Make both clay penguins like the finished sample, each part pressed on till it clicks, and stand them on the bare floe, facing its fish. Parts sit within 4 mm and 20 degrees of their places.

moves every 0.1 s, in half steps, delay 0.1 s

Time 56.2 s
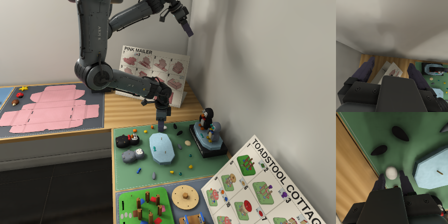C537 R498690462500600500498500400041e442588410 L532592548556583508514500401094e421587530

hold
hold
hold
hold
hold
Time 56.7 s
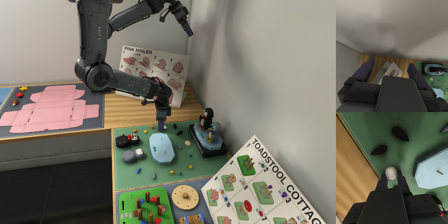C537 R498690463500600500498500400029e442588410 L532592548556583508514500401094e421587530

hold
R500486500
R497468499
R487444491500498500500
R473426480500494500500
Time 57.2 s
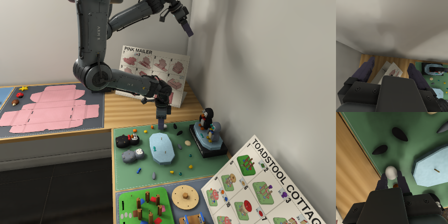C537 R497685462500600500498500400029e439587406 L532592548556583508514500401094e421587530

R438442456500488500500
R406472436498482501500
R390490426498478501500
R392498425500478500500e448450407
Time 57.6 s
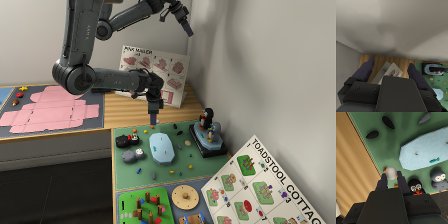C537 R482674451500600500509500400029e427580387 L532592548556583508514500401094e421587530

R396502429500480500500
R405502434500482500500
R426502451500486500500
R452504467500490500500
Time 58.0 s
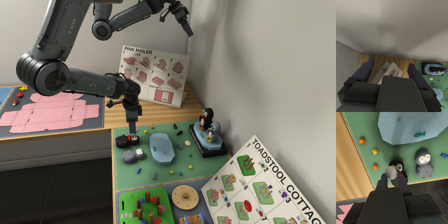C537 R460674436500600500523500403029e420569371 L532592548556583508514500401094e421587530

R474506481
R487506491
hold
R500502500500498500500
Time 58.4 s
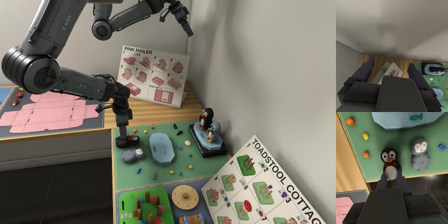C537 R455675432500600500526500403029e419567369 L532592548556583508514500401094e421587530

hold
hold
hold
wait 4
R490506498
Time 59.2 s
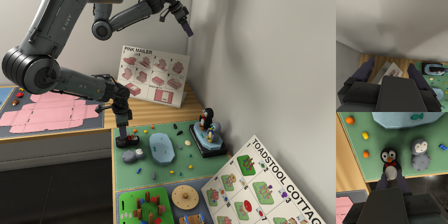C537 R455675432500600500527500404029e419567369 L532592548556583508514500401094e421587530

R482514495
R482516495
R490514498
R497510499
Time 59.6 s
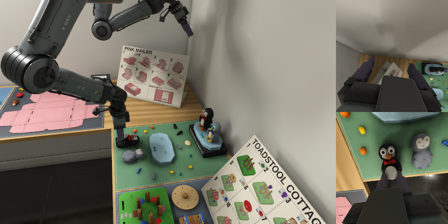C537 R452678431500600500527500404029e418567370 L532592548556583508514500401094e421587530

R500508500
R500508500
R500506500
R500506500
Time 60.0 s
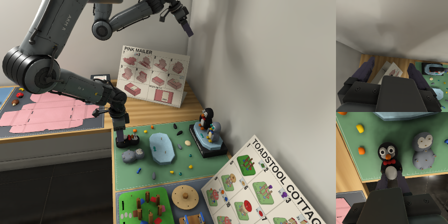C537 R452680431500600500527500404029e418568370 L532592548556583508514500401094e421587530

R500508500
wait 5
R499502498
hold
hold
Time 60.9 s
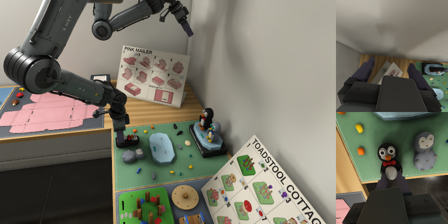C537 R452681431500600500527500404029e418568371 L532592548556583508514500401094e421587530

R499506498
R499508498
R499510498
R499512498
hold
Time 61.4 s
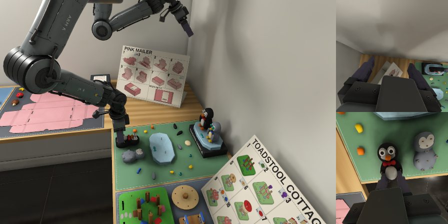C537 R452681431501600501527500404029e418568371 L532593548556583508514500401094e421587530

hold
R499506498
R499502498498500501510
R499500498498500501505
hold
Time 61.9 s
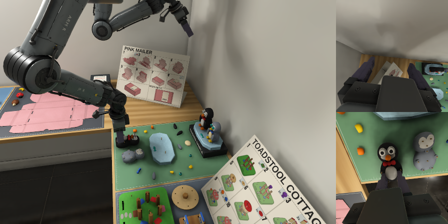C537 R452681431500600500527500404035e418568371 L532592548556583508514500401094e421587530

hold
hold
hold
hold
hold
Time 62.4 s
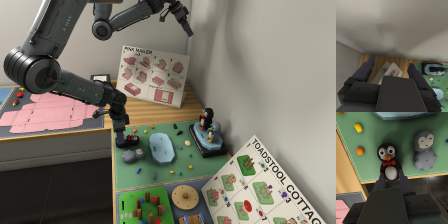C537 R452681431500600500527500404034e418568371 L532592548556583508514500401094e421587530

R500498500
R500488500
R506476504500500500516
R535470519500502500500
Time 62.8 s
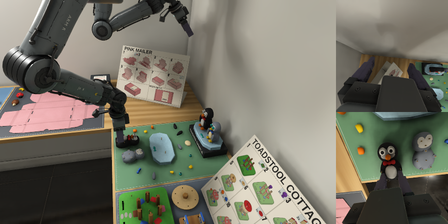C537 R452679431500600500527500404034e418568370 L532592548556583508514500401094e421587530

R568472537
R597482552500502500500
R612494560500504500500
R617500562500504500500
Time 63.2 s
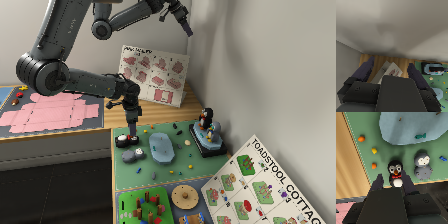C537 R471675442500600500525500403050e424576379 L532592548556583508514500401094e421587531

R617500562500504500500
R617500562500504500500
R616500563500504500500
R610502561
